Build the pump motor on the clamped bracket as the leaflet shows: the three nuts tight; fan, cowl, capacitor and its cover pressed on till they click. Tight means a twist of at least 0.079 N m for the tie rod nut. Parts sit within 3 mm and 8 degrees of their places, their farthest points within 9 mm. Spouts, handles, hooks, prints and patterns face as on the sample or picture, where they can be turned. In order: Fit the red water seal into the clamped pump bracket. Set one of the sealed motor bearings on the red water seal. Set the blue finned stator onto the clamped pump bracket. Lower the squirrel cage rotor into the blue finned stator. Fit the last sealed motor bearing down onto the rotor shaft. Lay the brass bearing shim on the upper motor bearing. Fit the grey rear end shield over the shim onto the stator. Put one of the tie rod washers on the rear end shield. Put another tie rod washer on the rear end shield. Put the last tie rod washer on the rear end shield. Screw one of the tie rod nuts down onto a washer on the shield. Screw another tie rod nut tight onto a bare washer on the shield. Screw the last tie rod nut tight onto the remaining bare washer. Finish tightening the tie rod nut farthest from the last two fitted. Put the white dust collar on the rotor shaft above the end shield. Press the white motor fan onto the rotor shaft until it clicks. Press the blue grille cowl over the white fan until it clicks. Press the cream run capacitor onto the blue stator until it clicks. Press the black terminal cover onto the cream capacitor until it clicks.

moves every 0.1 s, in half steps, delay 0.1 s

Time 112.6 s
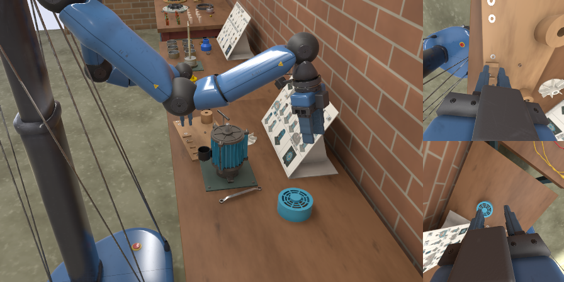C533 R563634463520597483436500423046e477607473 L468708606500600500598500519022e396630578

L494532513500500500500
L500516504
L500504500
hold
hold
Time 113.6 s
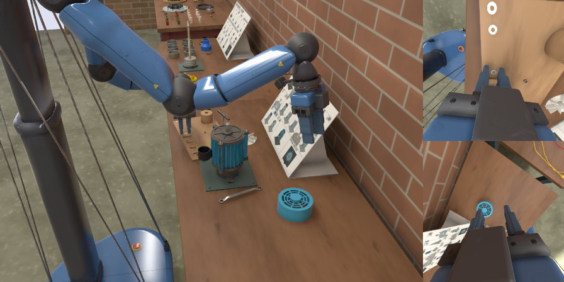C533 R563634463520597483436500423046e477607473 L466719609499600501598501519022e399630579

hold
hold
L500500500500500500490
hold
hold
hold
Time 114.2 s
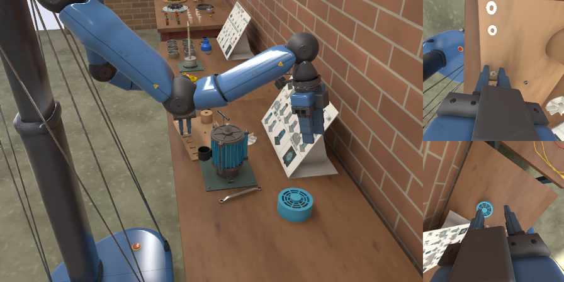C533 R563634463520597483436500423046e477607473 L466720609499600501598500519022e399630579

hold
L500500500500500500497
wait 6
L500502500
hold
hold
L500482500
L503462497500502500500
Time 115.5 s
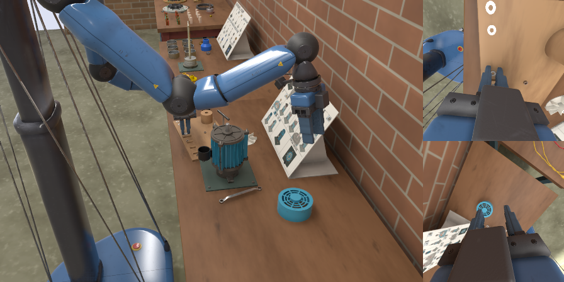C533 R563634463520597483436500423046e477607473 L467719609499600501598500519013e400630579

L515446482500508500500
L528434466500516500500
L543432450500526500500
L554436439500536500500
L561440435500540500500
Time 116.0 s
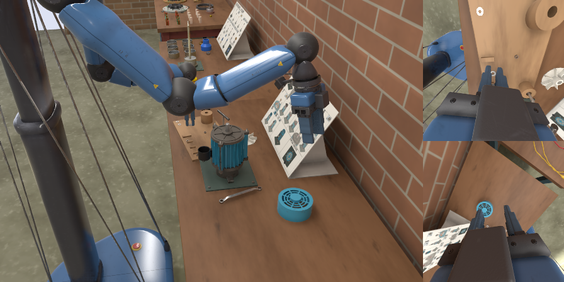C533 R563634463520597483436500423046e477607473 L474703601500600501600500503013e398630579

L563444434498540501500
L565444433498540501500
L565444433500540500500
L565446435500540500500
L567446434498540501500
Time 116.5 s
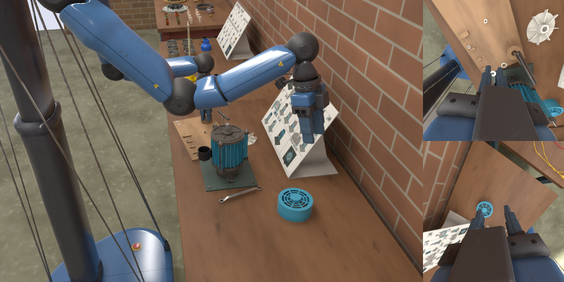C533 R563634464520597483436500423046e477607473 L492687582500600502594500465013e410630580

L567448432498538501500
L567452432500538500500
L568456432500540500500
L570460429500540500500
L569466427500538500500
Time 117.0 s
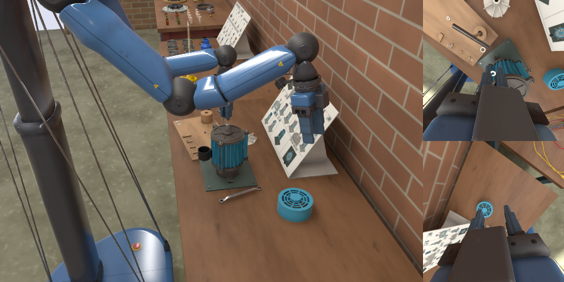C533 R563634463520597483436500423046e477607473 L511673563500600501574501432013e431625576

L567472428500536500500
L555482437497530499500
L543492450497522499500
L527506471
L511514485
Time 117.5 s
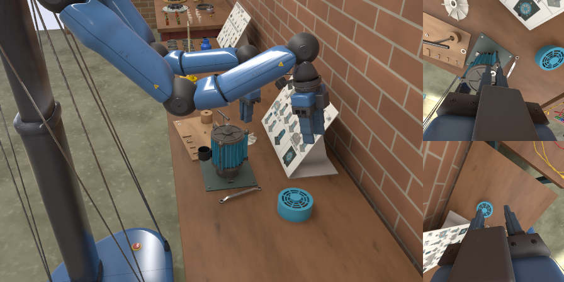C533 R563634463520597483436500423046e477607473 L527669546500600501552501415013e449616567

L502510495500500500500
hold
hold
hold
L500506500499500498500
L500514500
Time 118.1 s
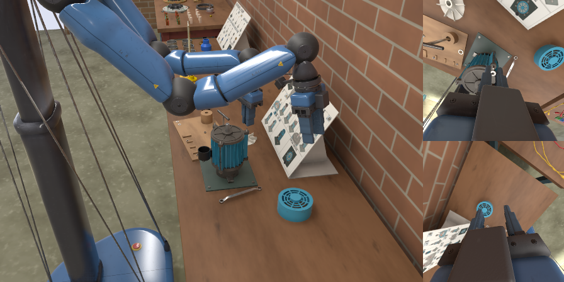C533 R563634463520597483436500423046e477607473 L528670545500600501552501414013e451615566

L500520500
L500522500
L498520501
L498516501
L500514500
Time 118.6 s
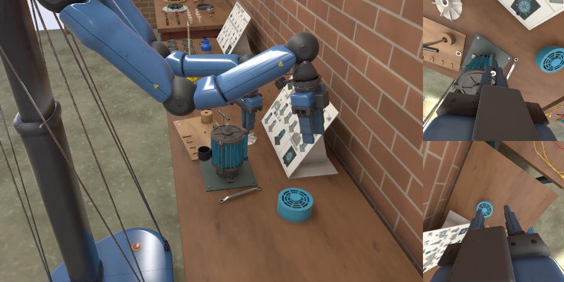C533 R563634463520597483436500423046e477607473 L528676545501600501552500414013e450615566

L500510500
L500506500
hold
hold
L498500501500500500508
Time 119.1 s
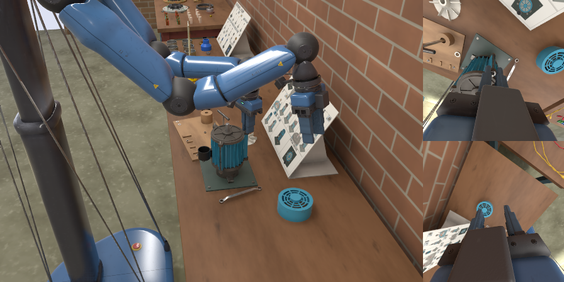C533 R563634463520597483436500423046e477607473 L528678545501600501552500414013e450615566

L500500500
hold
hold
hold
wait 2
L498484501
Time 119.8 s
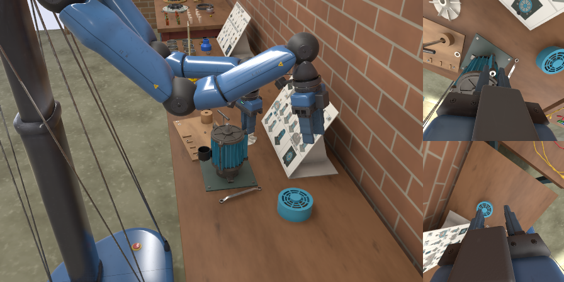C533 R563634463520597483436500423046e477607473 L528678545501600501552500414021e451615566

L497470503
L487470516500498500500
L471478532500492500500
L453488552498484501500
L440496567498478501500
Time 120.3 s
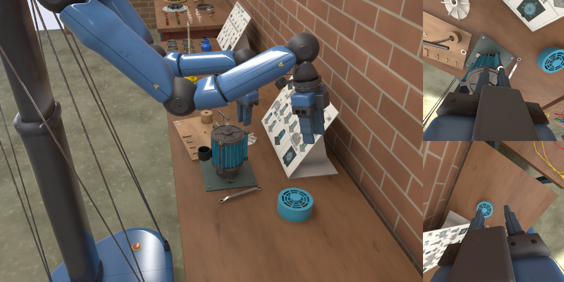C533 R563634463520597483436500423046e477607473 L524672550501600501555500417021e447617568

L431506577500472500500
L429516580501472502500
L431524579501472502500
L433530578500472500500
L434536576500472500500
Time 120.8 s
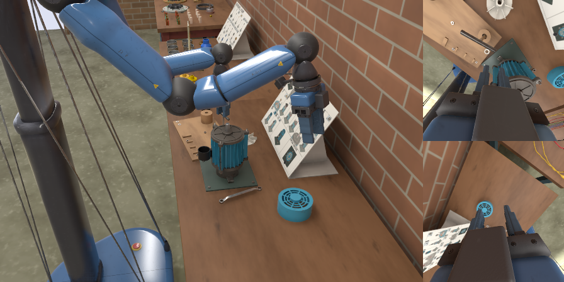C533 R563634464520597483436500423046e477607473 L505675572501600500575499434021e427627577

L436538575503472501500
L437540577503472501500
L435540578500472500500
L437540577500472500500
L439542576500472500500
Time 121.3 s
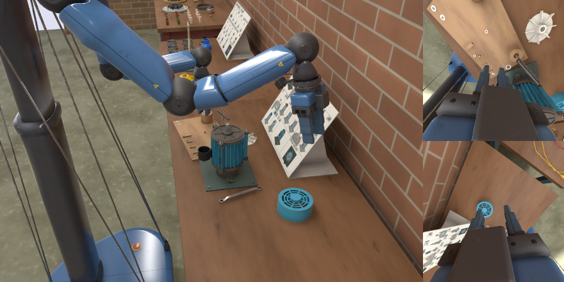C533 R563634463520597483436500423046e477607473 L486686593501600500590499457021e409630581

L439540578502470499500
L440540580503472501500
L440540580501472502500
L440540580500472500500
L442542579502472499500
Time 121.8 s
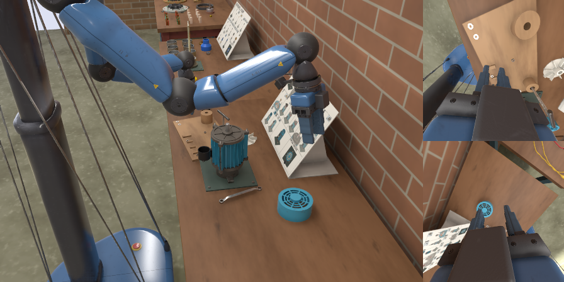C533 R563634463520597483436500423046e477607473 L469698615500600500599500484021e399630579

L444542579503472501500
L451544569501476502500
L462546557502482499500
L477542536502490499500
L491534516
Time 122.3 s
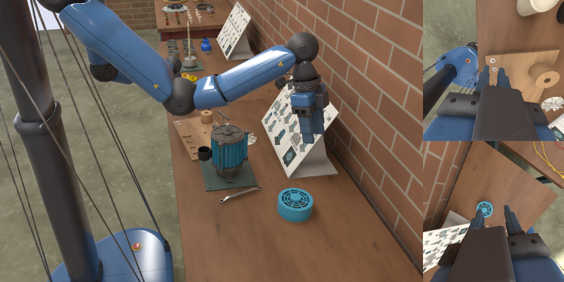C533 R563634463520597483436500423046e477607473 L456710633501600500600499506021e400630579

L498518505
hold
hold
hold
hold
L503514501
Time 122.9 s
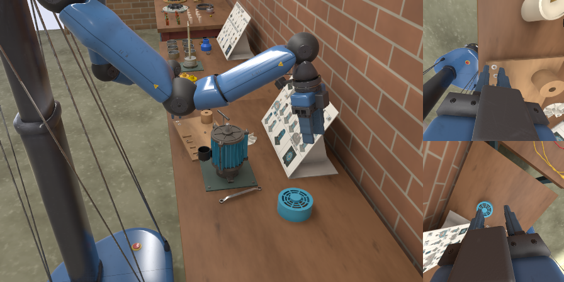C533 R563634463520597483436500423046e477607473 L455714634501600500600499506021e402630580

L504528500501500502500
L502528499
L500522500
L500510500
L500502500
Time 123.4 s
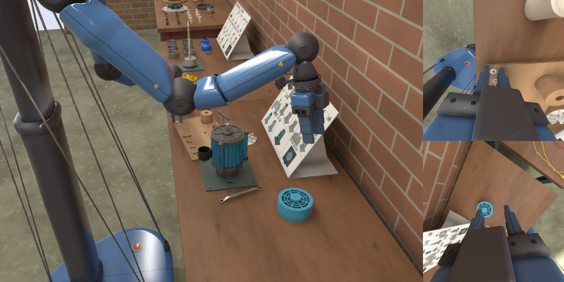C533 R563634464520597483436500423046e477607473 L456720634500600501600500506021e404630582

hold
L500502500500500500490
hold
hold
hold
hold
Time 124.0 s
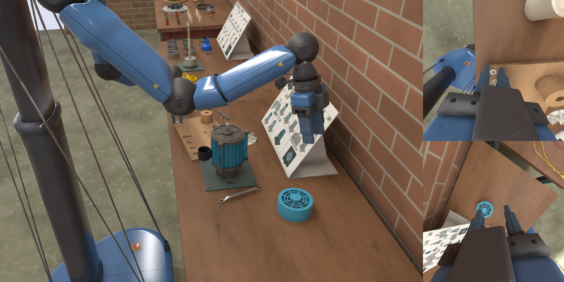C533 R563634463520597483436500423046e477607473 L456720634500600500600500506014e404630582

hold
hold
L500502500500500500497
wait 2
L499484498
L500464496500504500500
L509448479500516500500
L521440460500534500500
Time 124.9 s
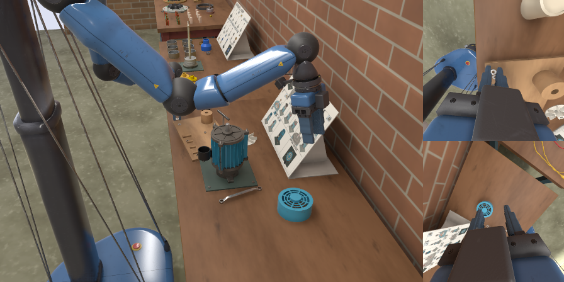C533 R563634464520597483436500423046e477607473 L456714633500600500600500503013e403630581

L531440439500556500500
L538442424500572500500
L544446417500578500500
L546450417498580501500
L546450417498582501500
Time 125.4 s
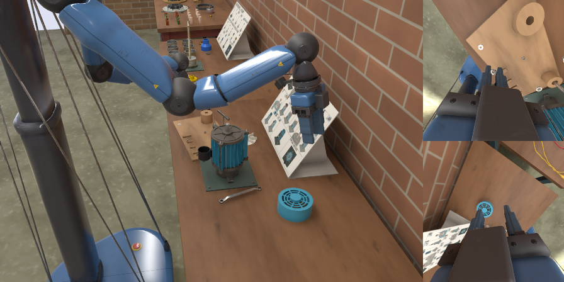C533 R563634463520597483436500423046e477607473 L466698614500600501584501446013e396630577

L547448419498582501500
L548448416500580500500
L549452413500580500500
L546456412498582501500
L548458412498582501500
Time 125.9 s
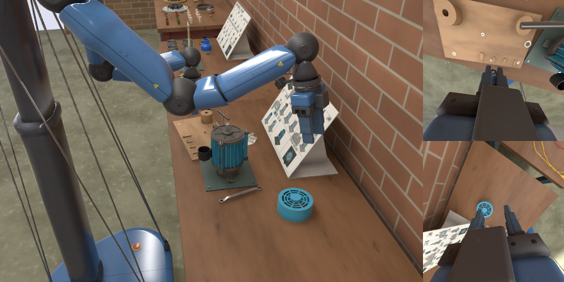C533 R563634463520597483436500423046e477607473 L479685591500600501522501402013e399630580

L550460411498580501500
L548460412498580501500
L546462412498580501500
L545464415499574498500
L539470428499554498500
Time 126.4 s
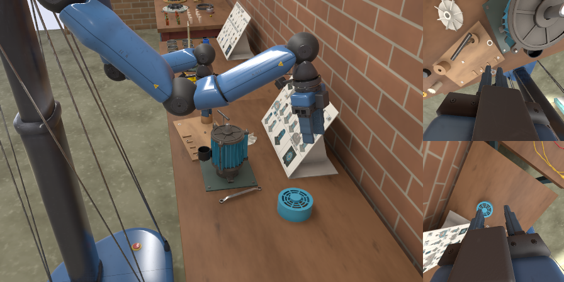C533 R563634463520597483436500423046e477607473 L493674567500600501447501415013e413630579

L530478442498532501500
L520490463498514501500
L510502481
L504504492
hold
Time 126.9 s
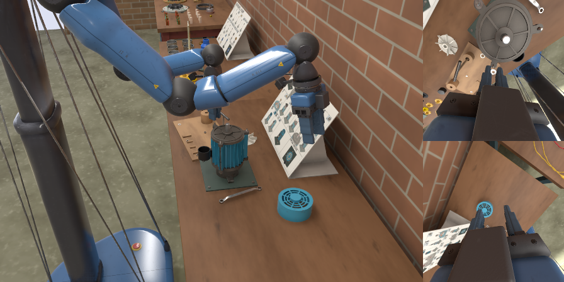C533 R563634463520597483436500423046e477607473 L499671555501600500430500428013e422628575

hold
hold
L498508501
L498516501
L499520503
L501520502
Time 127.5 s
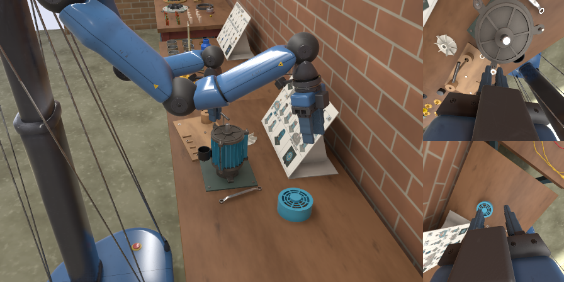C533 R563634463520597483436500423046e477607473 L499672555501600500431500428013e422628575

L500518500
L497516499
L498514501
L500512500
L500506500
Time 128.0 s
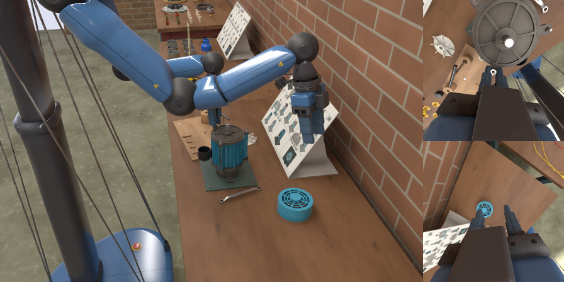C533 R563634463520597483436500423046e477607473 L499677555501600500431500428013e421628575

hold
hold
L500500500500500500508
hold
hold
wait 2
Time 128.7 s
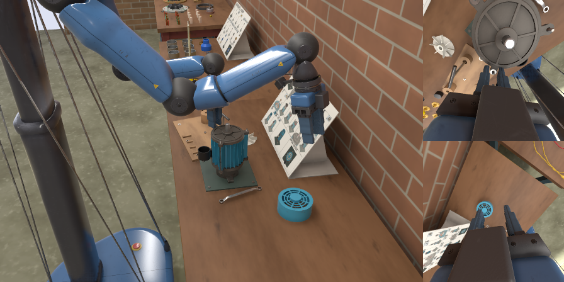C533 R563634463520597483436500423046e477607473 L499678555501600500431500428021e421628575

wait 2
L500486500
L499474503
L492478514
L483490528
L471504547
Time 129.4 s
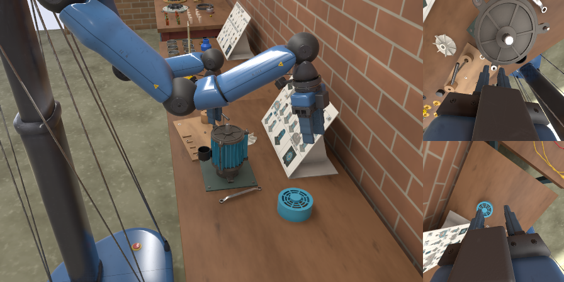C533 R563634463520597483436500423046e477607473 L498674557501600500431500428021e421628575

L462516565
L458528576500494500500
L453534581500488500500
L454538583501476502500
L455542581503464501500
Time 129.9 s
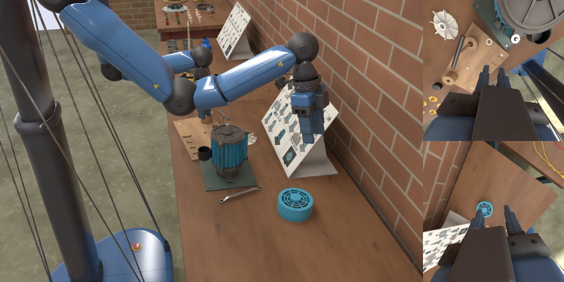C533 R563634464520597483436500423046e477607473 L488680575501600499434500425021e408630580

L455544581502460499500
L455544581502458499500
L455544581500458500500
L455544581500458500500
L455544581503458501500
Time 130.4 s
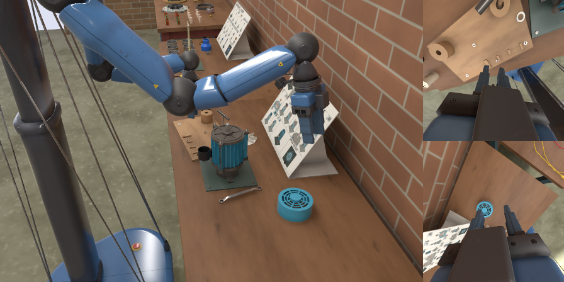C533 R563634463520597483436500423046e477607473 L475692597501600499466499406021e397630579

L456542583503458501500
L456542583503460501500
L459544579503466501500
L466546570500480500500
L472546555
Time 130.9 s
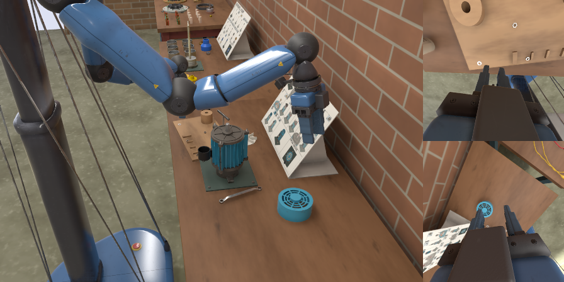C533 R563634463520597483436500423046e477607473 L463704620500600500503500400021e397630577

L483542534
L495532515
L500516504
L500504500
hold
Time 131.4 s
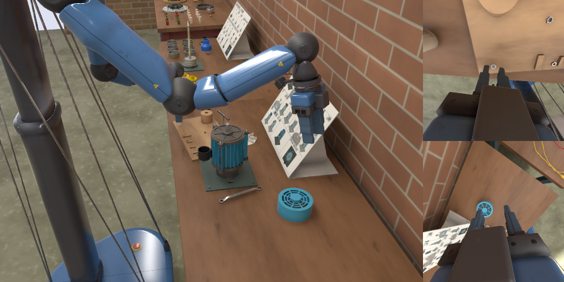C533 R563634464520597483436500423046e477607473 L459714628500600499506499400021e401630579

hold
L500504500502510499500
L500512500502520499500
L500518500500518500500
L500522500500510500500
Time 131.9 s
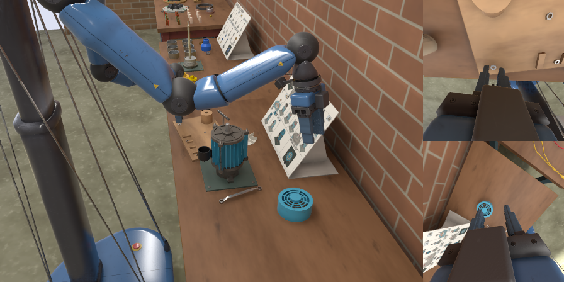C533 R563634463520597483436500423046e477607473 L459715628500600500498500400021e401630579

L500520500
L500516500
hold
hold
L500502500500500500490
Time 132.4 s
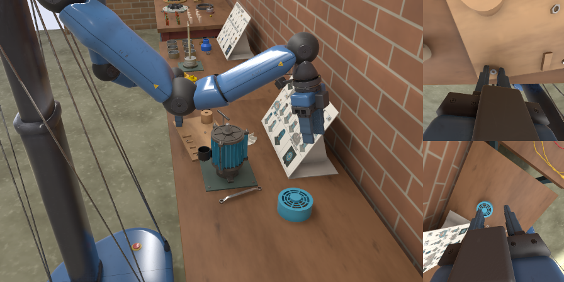C533 R563634463520597483436500423046e477607473 L459720628500600500494500400021e402630580

hold
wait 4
L498502501500500500497
hold
hold
L499484498502502499500
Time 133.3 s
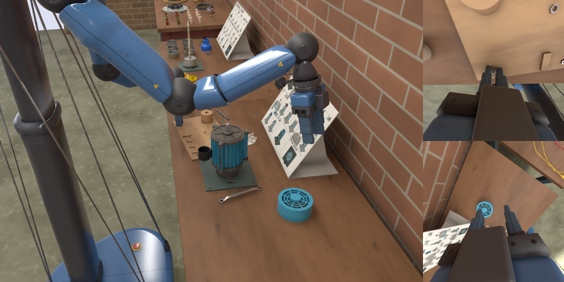C533 R563634463520597483436500423046e477607473 L459720628500600500494500400013e402630580

L502466495502506499500
L509452479500520500500
L517444460500534500500
L524446438500542500500
L533448422500548500500
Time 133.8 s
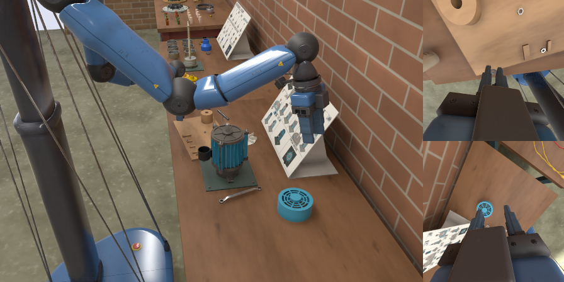C533 R563634464520597483436500423046e477607473 L462708621500600501475501403013e398630577

L536452412498552501500
L537456409498552501500
L537460409498552501500
L537460409498552501500
L537458409499552498500
